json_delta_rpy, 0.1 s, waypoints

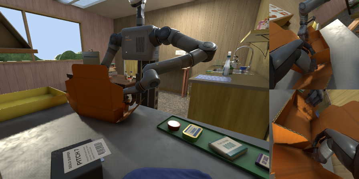R 543 -96 48, 38 10 -92, 22 96 20, 0, tips 14 36 106, 24 50 108, 6 45 63, -14 42 56. L 431 130 60, 6 -25 -97, -27 93 -25, 0, tips 17 -35 107, 24 -51 109, 6 -44 64, -13 -41 57. Base. Camera 964 526 339, -82 -51 -27, -53 85 1

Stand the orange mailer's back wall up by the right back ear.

{"right": {"position": {"x": 3.5, "y": -0.8, "z": -7.9}, "rotation": {"roll": -0.2, "pitch": 0.8, "yaw": 0.4}, "thumb": {"thumb_x": 6.0, "thumb_y": 15.0, "thumb_z": -7.3}, "index": {"index_x": -1.0, "index_y": -15.6, "index_z": -11.3}, "middle": {"middle_x": 0.0, "middle_y": 0.0, "middle_z": -0.1}, "ring": {"ring_x": 0.2, "ring_y": -1.3, "ring_z": 1.3}}, "left": {"position": {"x": 10.9, "y": -3.1, "z": -14.9}, "rotation": {"roll": -6.0, "pitch": 5.1, "yaw": -5.3}, "thumb": {"thumb_x": 1.0, "thumb_y": -6.8, "thumb_z": -2.5}, "index": {"index_x": -1.1, "index_y": 7.8, "index_z": -4.7}, "middle": {"middle_x": 0.0, "middle_y": -1.0, "middle_z": -0.7}, "ring": {"ring_x": 0.0, "ring_y": -1.9, "ring_z": -0.7}}, "base": {"forward": -0.1, "left": 0.0, "turn_left": 0.0}}
